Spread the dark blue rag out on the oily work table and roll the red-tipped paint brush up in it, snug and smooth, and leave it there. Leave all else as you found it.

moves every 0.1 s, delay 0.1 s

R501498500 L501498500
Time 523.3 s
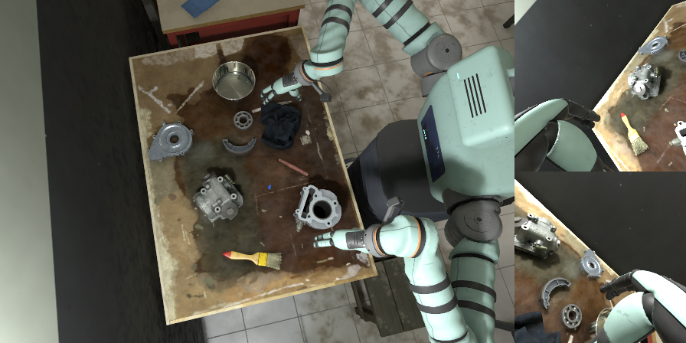C575 R519726364500600500400500495081t513490603i518589604m503590605e570687435 L548706263500600500600500506081t513510603i518411604m503410605e605687202

R502494500 L502494501e501494501
R503486501500500501500e504485499 L503486501500500501500e505484501
R503477501e508473498 L504478500e508475502
R503473501e508470496 L504473501e507472502
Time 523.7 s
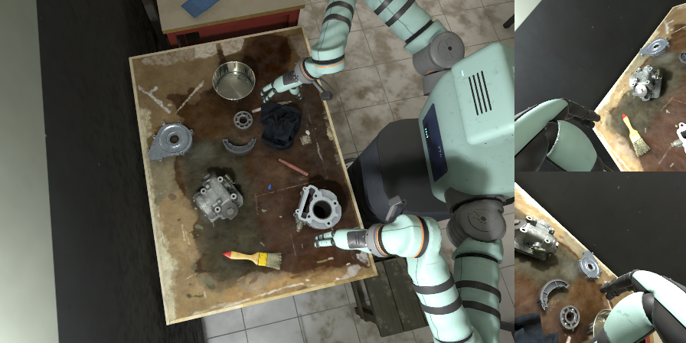C575 R519721364499600500400499495081t513490603i518589604m503590605e572680435 L549701263499600501600501506081t513510603i518411604m503410605e608680202

R502474500e506473496 L502474500e504474503
R500478500e505475496 L499478500e503476503
R498485500e504478496 L498484500e503478502
Re502485497 L498492501e502485501
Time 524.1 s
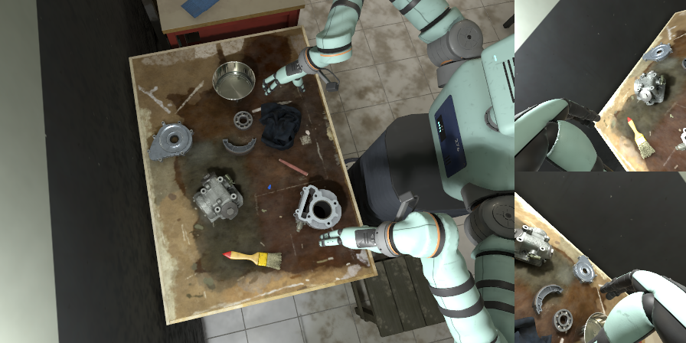C575 R519711364499600500400500495081t513490603i518589604m503590605e575669433 L549691263500600500600500506081t513510603i518411604m503410605e610669203

R500499501500500500500 L499498501500500500500e500493501
Le498500501
L501498500500500500500
R500497500 L501497500
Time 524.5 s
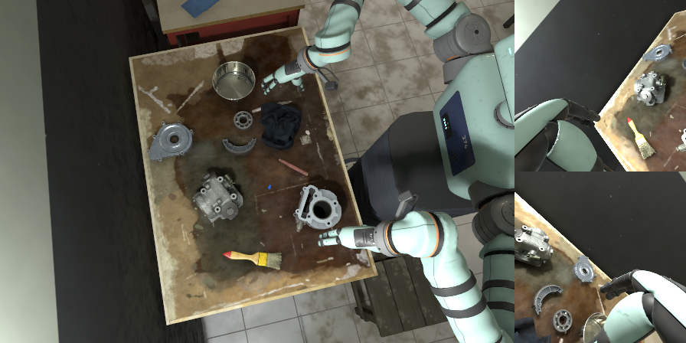C575 R519712364500600500400500495081t513490603i518589604m503590605e575667433 L548692263500600500600500506081t513510603i518411604m503410605e611667203

R501497500500500500500
B500497500
B501488501
B502476502
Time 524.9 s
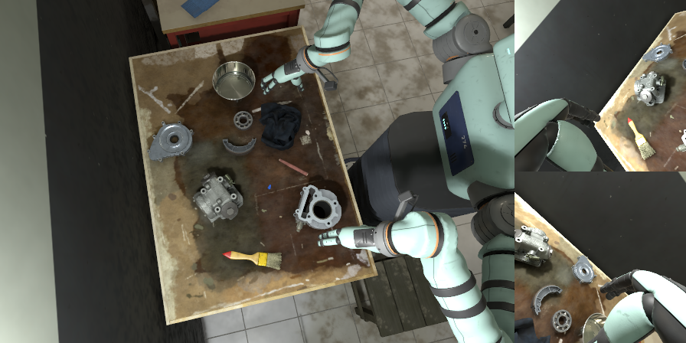C575 R519711364500600501400500494081t513490603i518589604m503590605e575667435 L548692264500600501600500506081t513510603i518411604m503410605e611667205

B503464503
B504454504
B504446505
B505441505
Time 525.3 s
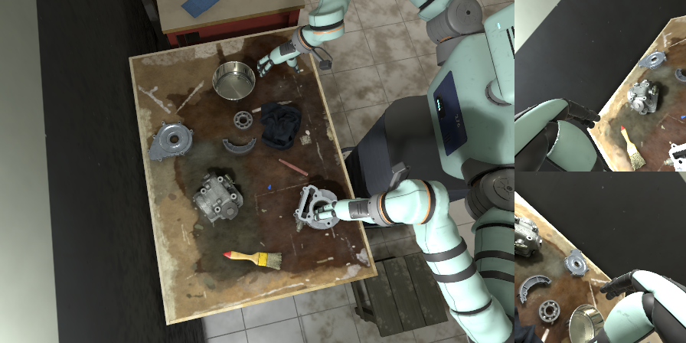C575 R515711383500600500400500493081t513490603i518589604m503590605e571668453 L546691283500600500600500507081t513510603i518411604m503410605e609667224

B505438505
B505437505
B505439505
B505443505
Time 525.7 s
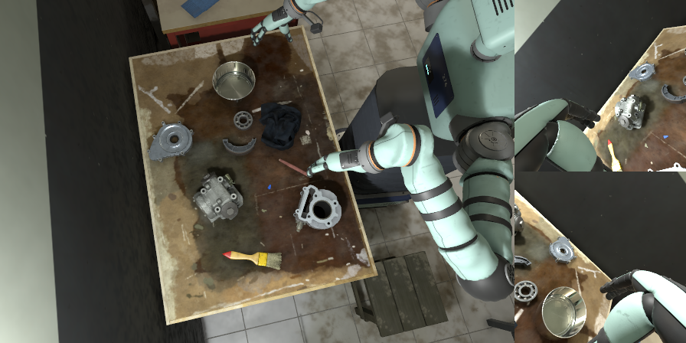C575 R511711408500600500400500492081t513490603i518589604m503590605e565667479 L543691309500600500600500509081t513510603i518411604m503410605e607667250

B504449504
B503457503
B503468503
B502480502
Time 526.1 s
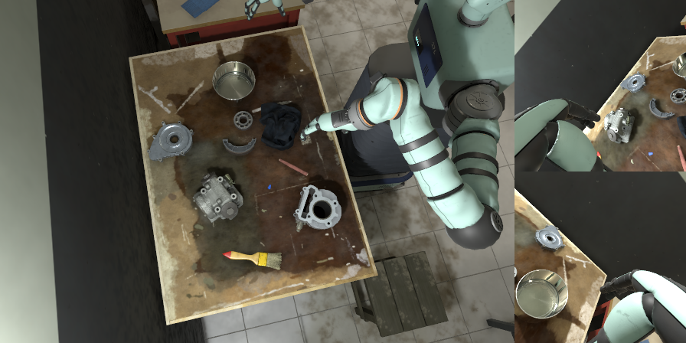C575 R507712427500600500400500491081t513490603i518589604m503590605e561667496 L541691328500600500600500510081t513510603i518411604m503410605e606667269

hold
hold
hold
hold
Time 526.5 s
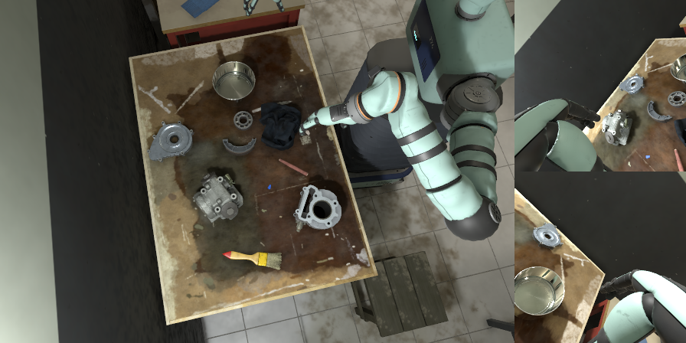C575 R507711426500600501400500490081t513490603i518589604m503590605e560667498 L541691327500600501599500510081t513510603i518411604m503410605e606667271

hold
hold
hold
hold
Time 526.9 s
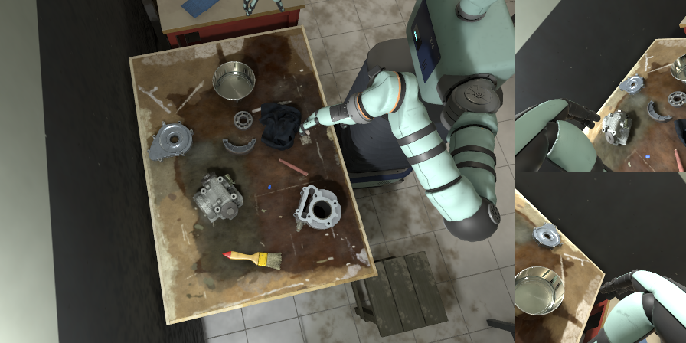C575 R507711428500600500400500491081t513490603i518589604m503590605e560667498 L540691328500600500600500510081t513510603i518411604m503410605e605667271

R502498499
hold
hold
R501500500
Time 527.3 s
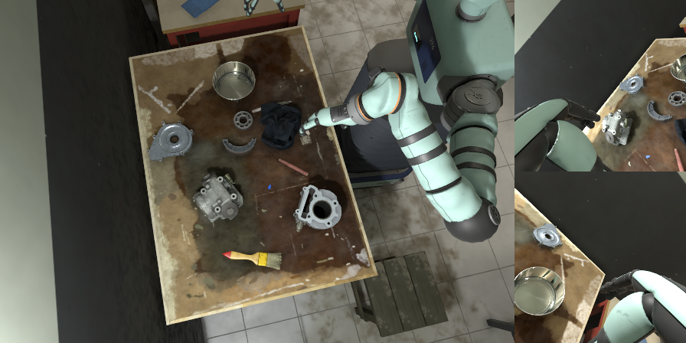C575 R507711427500600500400500490081t513490603i518589604m503590605e561667498 L541691328500600501600500510081t513510603i518411604m503410605e605667271

R502502497498498499500
R505505492496496497500
R507507488493495495500e499504500
R510510484491493494500e497505500
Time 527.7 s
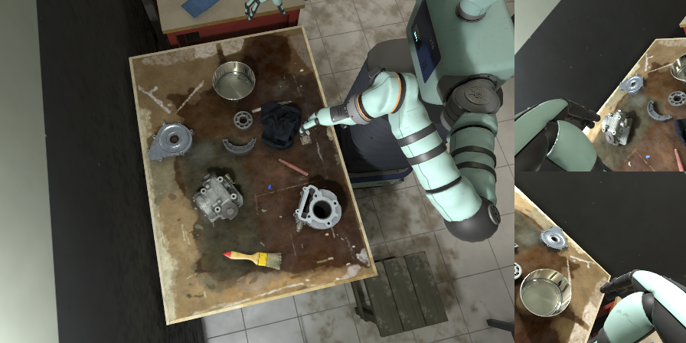C575 R508713424503600496401503486081t513490603i518589604m503590605e560669498 L540691328500600501600500510081t513510603i518411604m503410605e605667271

R513511479488492493500e497508500
R515512475485492491500e497509500
R517510471481492489500e496512499
R521507467477492488500e497513501
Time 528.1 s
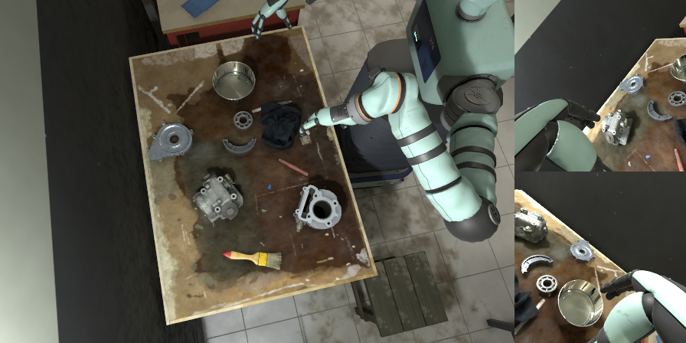C575 R515719412519595475405512472081t513490603i518589604m503590605e559672498 L540691328500600501600500510081t513510603i518411604m503410605e606667271

R523503464473493487500e496517500
R522497462470496485500e496519501
R520489462467499484500e496519500
R516481464463502482500e496520499
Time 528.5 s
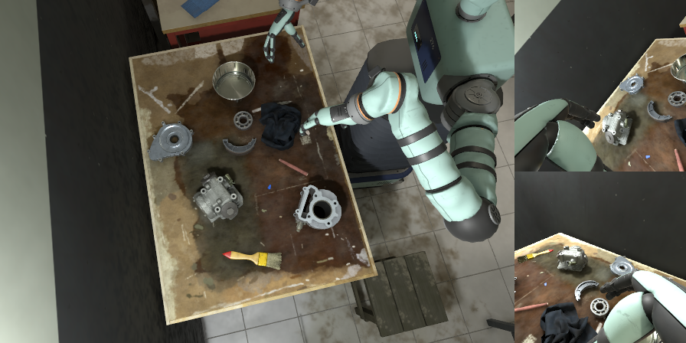C575 R525718394539570440410516459081t513490603i518589604m503590605e557679498 L540691328500600501600500510081t513510603i518411604m503410605e605667271

R510475468460506480500e496523499
R500470475460511479500e497525500
R489468484459516477500e497527498
R478469494458521473500e497529497
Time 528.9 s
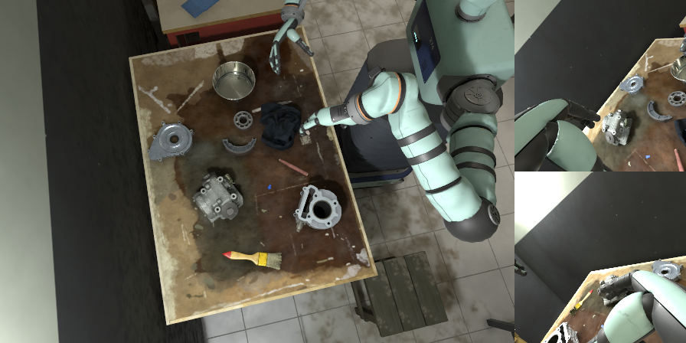C575 R525704381540510409410520462081t513490603i518589604m503590605e556688498 L540691328500600501600500510081t513510603i518411604m503410605e606667271

R467473505458526468500
R457478514456528461500
R452484522451529453500e496536487
R453494528444527445500e495535481
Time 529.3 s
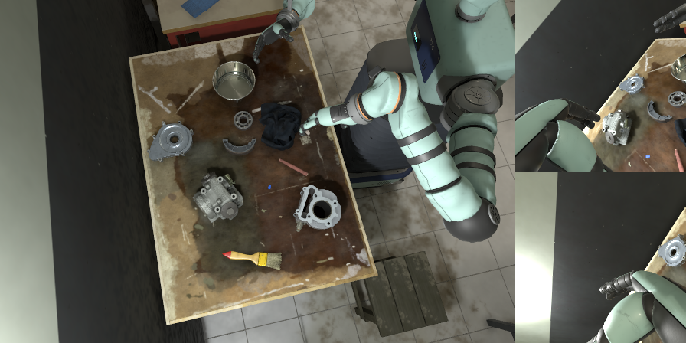C575 R505692387487440421418552475081t513490603i518589604m503590605e554701495 L540691328500600501600500510081t513510603i518411604m503410605e605667271

R461504528440522444500e495534477
R470514525439518447500e495533475
R479522521439516451500e496530474
R488529517441516455500e498527474
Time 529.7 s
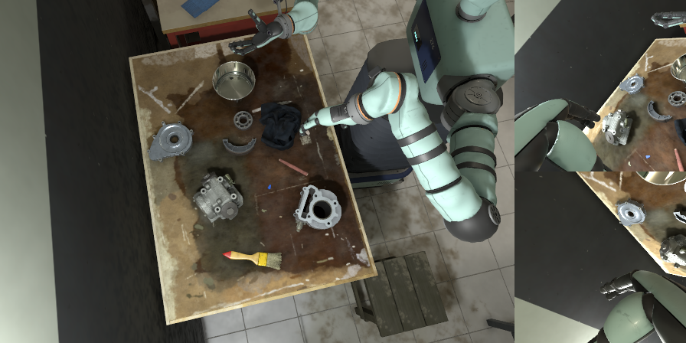C575 R488698400420440496456562435081t513490603i518589604m503590605e553714485 L541691328500600501600500510081t513510603i518411604m503410605e605667271

R495533513443517458500e500525475
R501536511446518460500e502523478
R506538509450520463500e503520481
R508537506453521466500e503517484
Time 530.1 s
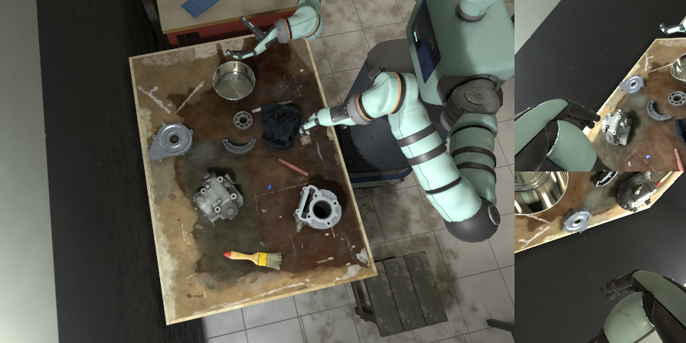C575 R488717407410513542460519410081t513490603i518589604m503590605e553724476 L541691328500600501600500510081t513510603i518411604m503410605e605667271

R509534505457522469500e504515487
R510531504461522472500e504513490
R511527503464523474500e504510493
R511525503468523476500e504509495
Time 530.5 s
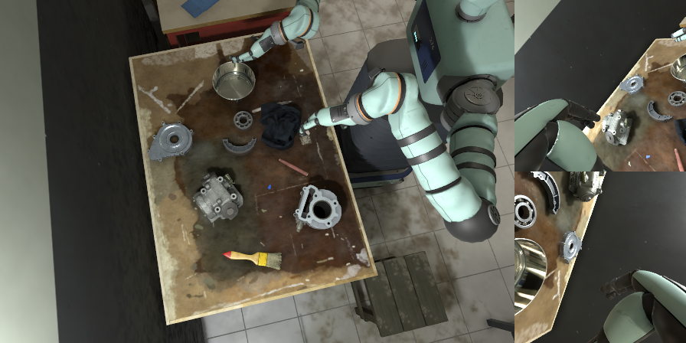C575 R492732408439567542437492423081t513490603i518589604m503590605e555729473 L540691328500600501600500510081t513510603i518411604m503410605e605667271

R510520503472522479500e504507496
R509517502475521481500e503506498
R507514502478519483500e503505498
R506511502482517485500e502505498
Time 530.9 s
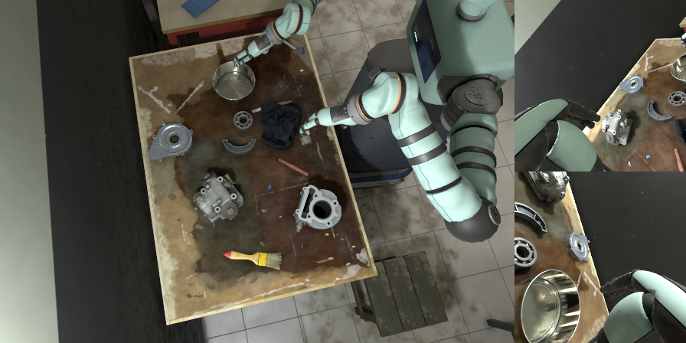C575 R497743408480596519411490456081t513490603i518589604m503590605e557733471 L541691328500600501600500510081t513510603i518411604m503410605e605667271

R506508501485515487500e502503499
R505506501488513490500e502503499
R505504501492510493500e501502499
R504502501495506495500e500501500
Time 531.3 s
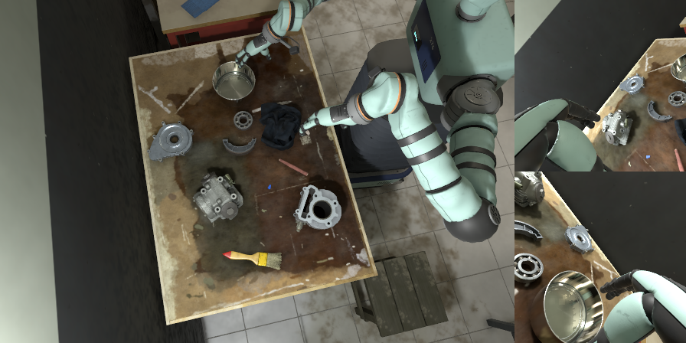C575 R500747408498600503403498476081t513490603i518589604m503590605e558734471 L541691328500600501600500510081t513510603i518411604m503410605e605667271

R502500501497503497500
hold
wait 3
R501498501
R501497502
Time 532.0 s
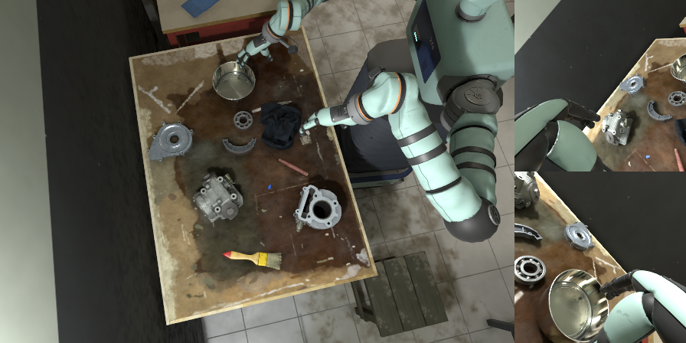C575 R500747408500600500402500478081t513490603i518589604m503590605e558734471 L540691328500600501600500510081t513510603i518411604m503410605e605667271

hold
hold
R502498501
hold
R501501501t500502501i500498501m500497500
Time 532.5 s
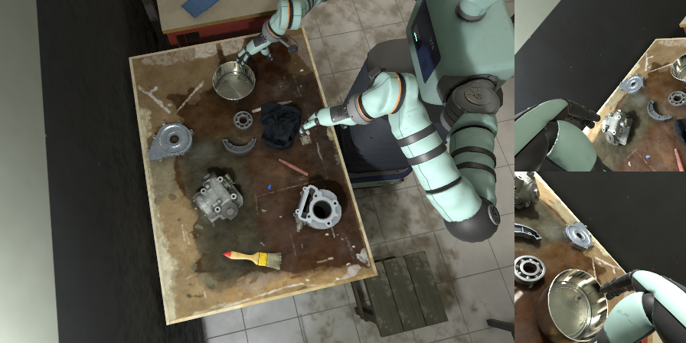C575 R500747408500600500402500478081t513490603i518589604m503590605e558734471 L540691328500600501600500510081t513510603i518411604m503410605e605667271

R500517500t500505501i500495501m500495500
R499533500t500507501i500493501m500493500
R499538501t500511500i500490500m500489500
R499536501t500512500i500488500m500488500
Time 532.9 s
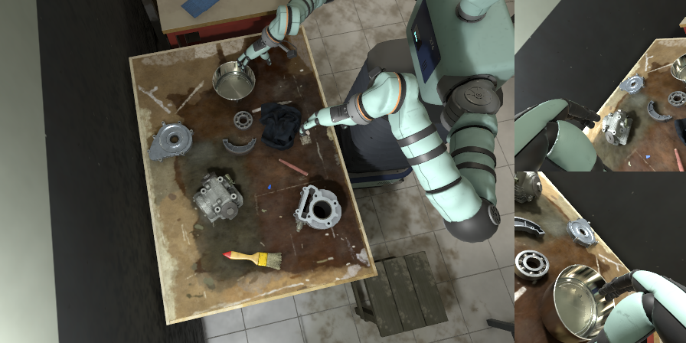C575 R500754408500600500402501478077t513494604i518584605m503585605e560737471 L541691328500600501600500510081t513510603i518411604m503410605e605667271

R500529500t500512500i500489500m500488500
R500523500t500505500i500498500m500498500
R500520500499501501500t501516499i500490500m500495500
R501518500t500504500i500496500m500496500
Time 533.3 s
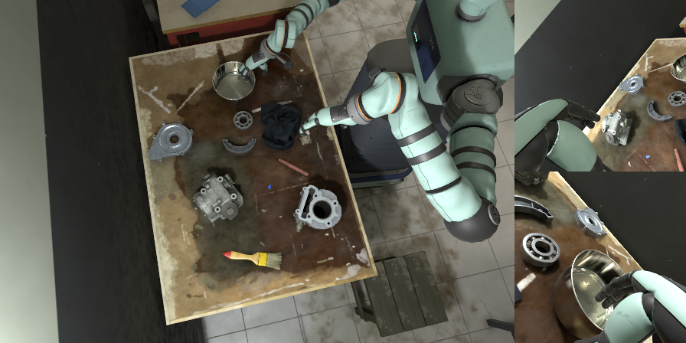C575 R499770408500600500402500478052t513508604i518572606m504573605e565743472 L541691328500600501600500510081t513510603i518411604m503410605e605667271

R501511501t500504500i500496500m500495500
Rt499500500i500497500m500495500
Rt500502500m500499500
Rt501517497i500488498m500495499
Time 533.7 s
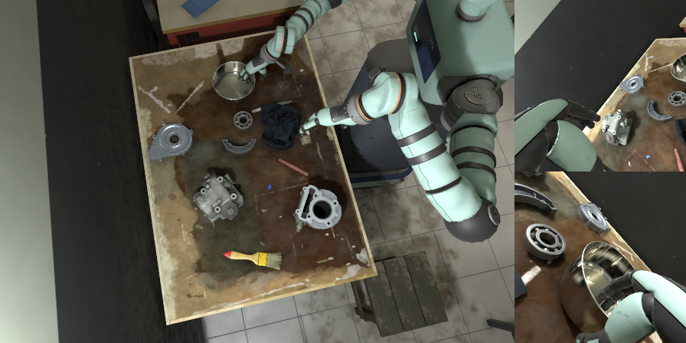C575 R499774408500600500402500479039t513514604i518565606m504566605e566744472 L540691328500600501600500510081t513510603i518411604m503410605e605667271

Rt500501500i500497500m500497500
Rt499502500i500495500m500495500
Rt499500501i500497500m500496500
Rt500502501i500495500m500495500
